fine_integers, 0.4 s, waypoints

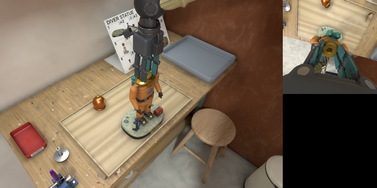R 717 -76 295, 0 0 -100, 2 -100 0, 41. Base. Camera 373 309 725, 47 -50 -73, -71 -71 3
71650,-7556,29514,-31400,-239,8,4081,0,0,0

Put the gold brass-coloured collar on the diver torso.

71663,-7564,29482,-31402,-240,-7,5398,2,1,0
